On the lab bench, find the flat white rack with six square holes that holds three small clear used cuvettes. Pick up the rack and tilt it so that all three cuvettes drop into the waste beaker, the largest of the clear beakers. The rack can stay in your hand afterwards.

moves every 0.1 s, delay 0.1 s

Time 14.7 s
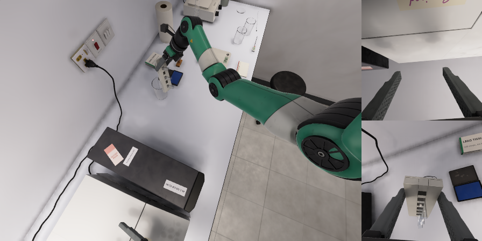C569 R473639376444582509558531575060e536597318 L447636203417546533463500407080e552625160

R466498519510500517500
R471499516510500517500
R476500514510500517500
R485500509509500516500
R492500506508501515500
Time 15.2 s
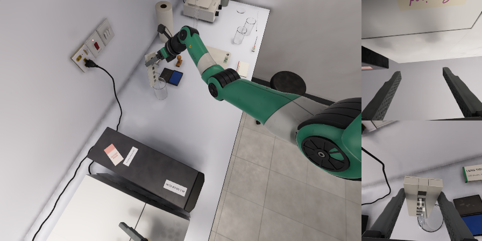C569 R461639382426565519550534580060e536598318 L447636203417546533463500407080e552625160

R499500501508500514500
R503499499507500513500
R505500497506500511500
R505500497505500510500
R505500497505500509500
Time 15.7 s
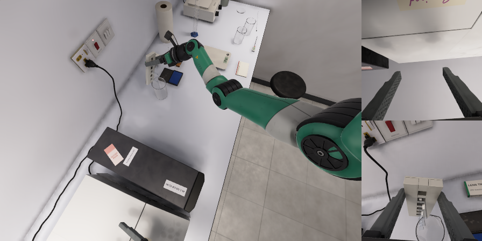C569 R462639382416549525544534583060e541606313 L447636202417546533463500407080e552625160

R506500497505500509500
R506501497505500509500
R506501497505500509500
R505501497505500509500
R505501497504500508500
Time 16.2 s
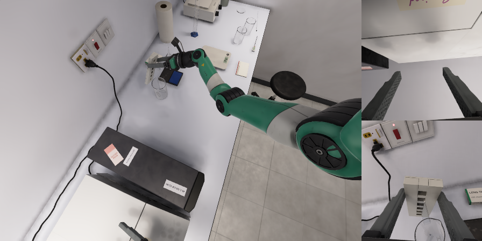C569 R464640381411537528540533585060e544610310 L447636203417546533463500407080e552625160

R505502497504500508500
R506503497505500508500
R506503497505500509500
R505502497505500509500
R505503497504500509500
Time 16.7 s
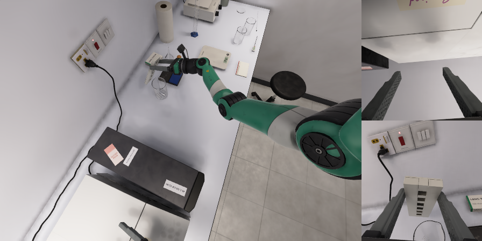C569 R466640380407524530536532588060e547613307 L447636202417546533463500407080e552625160

R505503497505500509500
R506504497505500509500
R505503498505500508500
R505502498504500506500
R503501499503500505500
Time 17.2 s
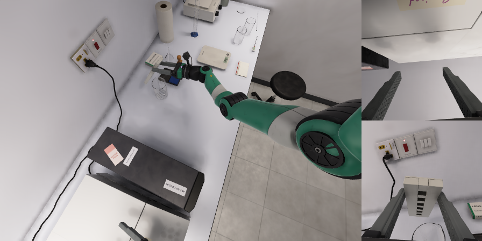C569 R468642378405510531532530590060e548614307 L447636202417546533463500407080e552625160

R502501499
hold
hold
hold
R500496500
R501492500499500499500
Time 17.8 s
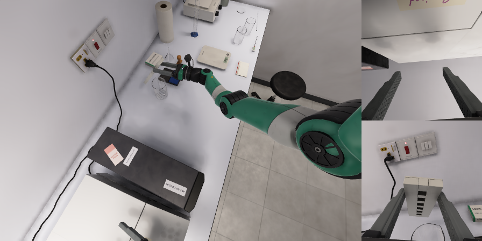C569 R469642378405506531531529590060e548613308 L447636203417546533463500407080e552625160

R502486499498500497500
R503482498497500495500
R504480497496500493500
R505481497495500491500
R507482497494500489500
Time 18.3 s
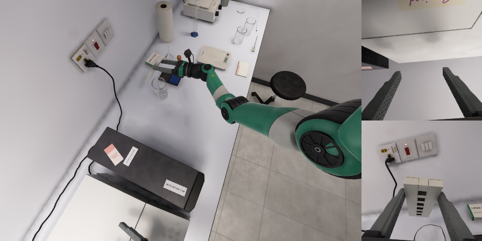C569 R470636377406514530533531589060e550617303 L447636203417546533463500407080e552625160

R508483497493501488500
R509485496494501490500
R508489496495501493500
R506493498
hold
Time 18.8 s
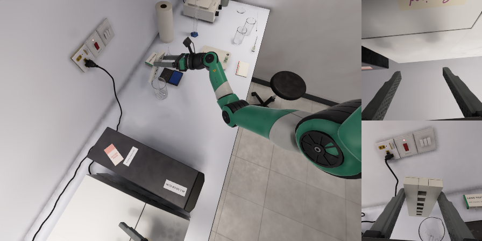C569 R473630376409530529539533586060e551618302 L447636202417546533463500407080e552625160

hold
R500499500500500500500
hold
hold
hold
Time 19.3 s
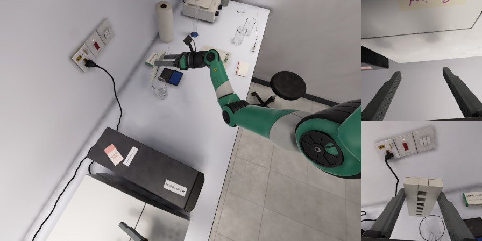C569 R474630376409531529539533586060e551618302 L447636203417546533463500407080e552625160

hold
hold
hold
hold
hold
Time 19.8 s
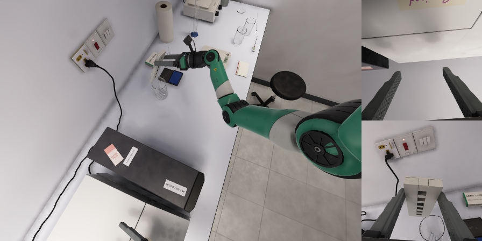C569 R474630376409531529539533586060e551618302 L447636203417546533463500407080e552625160

done
